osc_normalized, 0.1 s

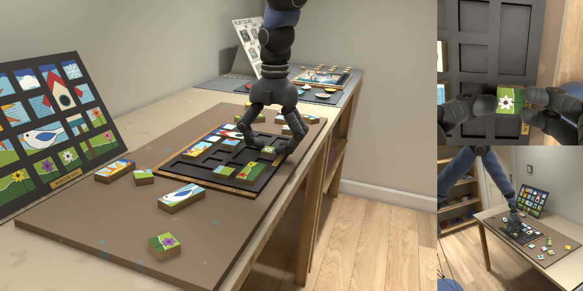R 394 -724 842, -3 0 -100, -87 49 3, 29, tips 0 -26 158, 15 25 160, -15 25 160. Base. Camera 594 104 1190, -8 -92 -38, -100 8 3

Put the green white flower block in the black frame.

[-0.002, -0.001, 0.007, 0.000, 0.000, 0.000, 0.64, 0.000, -0.016, 0.003, 0.000, 0.013, 0.003, 0.000, 0.016, 0.003, 0.000, 0.000, 0.000]
